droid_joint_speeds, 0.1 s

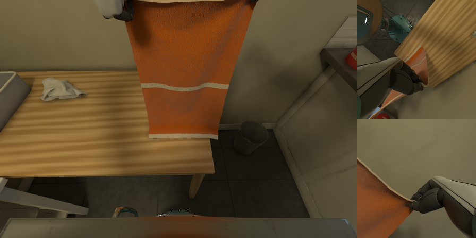R joints 126 54 -100 119 53 -57 72, 543 -169 540, 51 15 -85, 83 15 53, 0, tips 16 38 125, 22 50 125, 3 46 125. L joints 125 33 -94 97 99 -79 -114, 538 125 521, 88 -11 -46, 48 15 87, 0, tips 14 -38 125, 22 -47 125, 3 -50 125. Torso joints 391. Base. Head 0 54. Camera 115 0 658, 58 0 -81, 0 -100 0

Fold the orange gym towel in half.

[0.00, 0.00, 0.00, 0.00, 0.00, 0.00, 0.00, 1.00, 0.000, 0.000, 0.000, 0.000, 0.000, 0.000, 0.000, 0.000, 0.000, 0.00, 0.00, 0.00, 0.00, 0.00, 0.00, 0.00, 1.00, 0.000, 0.000, 0.000, 0.000, 0.000, 0.000, 0.000, 0.000, 0.000, 0.000, 0.000, 0.000, 0.00, 0.00, 0.00]
